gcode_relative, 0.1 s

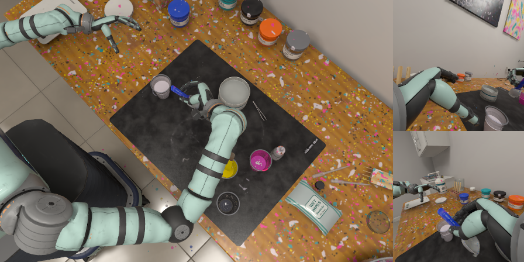R 543 -168 946, -43 67 -60, 83 56 3, 11, tips 13 28 104, 18 51 105, 3 51 105. L 549 99 936, 10 -89 -45, -96 3 -27, 81, tips 13 10 103, 18 -89 104, 3 -89 105. Camera 305 -476 1808, 21 22 -95, 72 -70 -1

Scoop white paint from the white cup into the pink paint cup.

T1 G91 G1 X-3.8 Y19.9 Z-1.7 A0.1 B0.2 C4.0 S0.0
T2 G91 G1 X0.0 Y0.3 Z0.0
